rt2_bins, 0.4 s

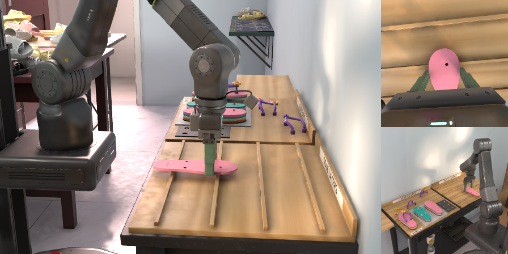R 473 -244 41, 0 0 -100, -1 -100 0, 75. Base. Camera 531 -1320 459, -9 95 -30, 100 9 -1

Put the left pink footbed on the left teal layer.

0 132 203 139 128 128 128 95 128 128 128
